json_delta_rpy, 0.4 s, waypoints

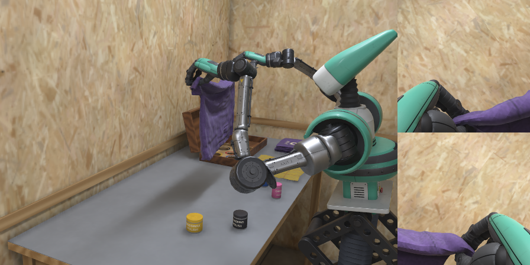R 545 -168 480, 70 12 -71, 70 12 71, 0, tips 18 46 121, 20 63 127, 4 60 126, -12 53 122, -28 54 109. L 544 213 480, 69 -13 -71, -70 12 -71, 0, tips 15 -39 125, 22 -49 125, 6 -49 126, -12 -47 122, -28 -49 109. Base. Camera -115 1465 690, 44 -86 -26, -89 -46 2

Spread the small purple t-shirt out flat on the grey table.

{"right": {"position": {"x": -11.3, "y": -23.4, "z": 0.0}, "rotation": {"roll": -0.1, "pitch": 0.1, "yaw": 0.0}, "thumb": {"thumb_x": 1.3, "thumb_y": 23.0, "thumb_z": -12.2}, "index": {"index_x": -0.8, "index_y": -22.2, "index_z": -8.3}, "middle": {"middle_x": 0.7, "middle_y": -11.8, "middle_z": -5.4}, "ring": {"ring_x": 0.0, "ring_y": -0.1, "ring_z": 0.0}, "little": {"little_x": 0.1, "little_y": 0.0, "little_z": 0.0}}, "left": {"position": {"x": -11.9, "y": -23.7, "z": 0.0}, "rotation": {"roll": 0.0, "pitch": 0.0, "yaw": -0.1}, "thumb": {"thumb_x": 5.3, "thumb_y": -34.4, "thumb_z": -17.4}, "index": {"index_x": -4.1, "index_y": 18.9, "index_z": -8.9}, "middle": {"middle_x": -1.0, "middle_y": 11.1, "middle_z": -6.1}, "ring": {"ring_x": 0.0, "ring_y": -0.4, "ring_z": 0.0}}, "base": {"forward": 10.9, "left": 22.1, "turn_left": 0.0}}
